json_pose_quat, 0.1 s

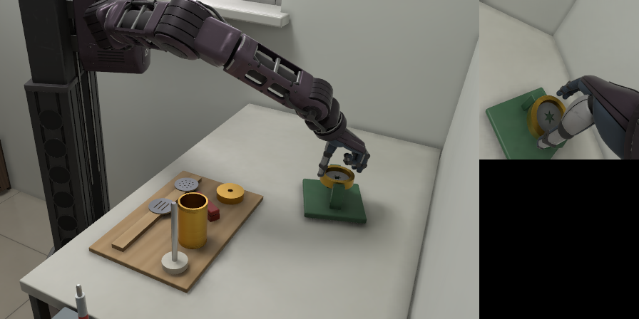R 587 -376 89, 0 4 -100, 95 33 1, 74, tips 13 -5 105, 20 81 106, 5 84 105, -8 35 53, -18 34 48. Base. Camera 335 -1200 569, 4 87 -49, 100 -1 6
{"arm": {"position": [0.587, -0.376, 0.089], "rotation": [0.011, -0.581, -0.814, -0.016], "gripper": 0.074, "thumb": [0.013, -0.005, 0.105], "index": [0.020, 0.081, 0.106], "middle": [0.005, 0.084, 0.105], "ring": [-0.008, 0.035, 0.053], "little": [-0.018, 0.034, 0.048]}, "base": [0.000, 0.000, 0.000]}

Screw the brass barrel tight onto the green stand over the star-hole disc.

{"arm": {"gripper": 0.070, "thumb": [0.013, -0.002, 0.105], "middle": [0.005, 0.080, 0.105], "ring": [-0.008, 0.035, 0.054], "little": [-0.018, 0.034, 0.049]}}
